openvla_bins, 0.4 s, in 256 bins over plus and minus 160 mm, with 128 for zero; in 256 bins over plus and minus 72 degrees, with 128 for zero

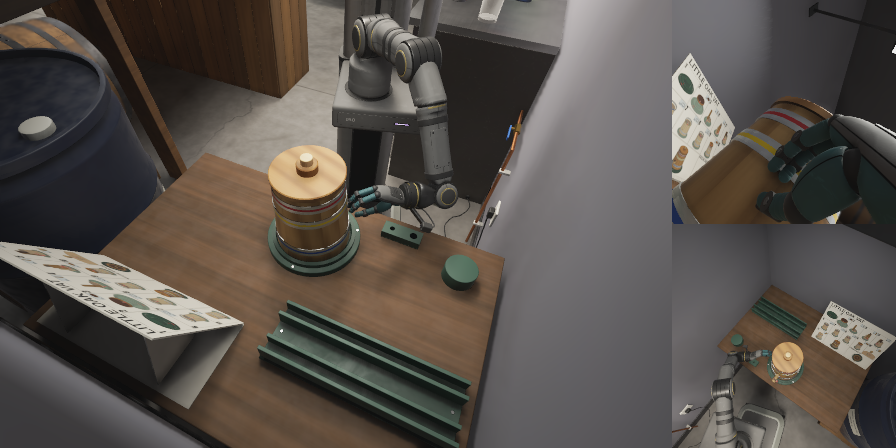R 47 -32 846, -86 43 28, -48 -47 -74, 19, tips 13 24 104, 20 54 105, 5 55 106. Base. Camera 1557, 2 -63 -78

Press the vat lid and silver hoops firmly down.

130 129 129 128 128 128 84 128 128 128 128 128 128 128 128 128 128 128 128
